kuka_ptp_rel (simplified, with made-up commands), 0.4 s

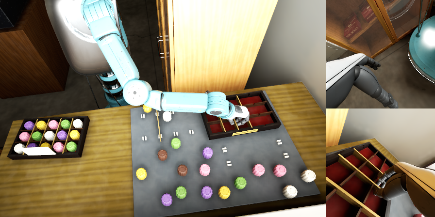R joints 14 53 11 66 62 -52 -19, 471 -620 864, 7 2 -100, 98 -17 6, 7, tips 15 37 125, 22 58 126, 4 58 125. L joints -25 22 -16 54 40 -3 -12, 41 350 493, -34 0 -94, -94 0 34, 96, tips 15 12 123, 21 -106 124, 4 -106 125. Torso joints 340. Base. Camera 78 -991 1642, 13 57 -81, 95 -31 -6

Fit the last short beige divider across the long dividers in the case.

R: PTP_REL {A1 -14.44, A2 2.72, A3 10.22, A4 14.60, A5 0.46, A6 -3.23, A7 7.97}
R: GRIP(21.9)
R: SET_thumb({thumb_x -0.1, thumb_y -5.0, thumb_z -0.3})
R: SET_index({index_x 0.0, index_y 5.1, index_z -0.4})
R: SET_middle({middle_x 0.0, middle_y 4.0, middle_z 1.0})
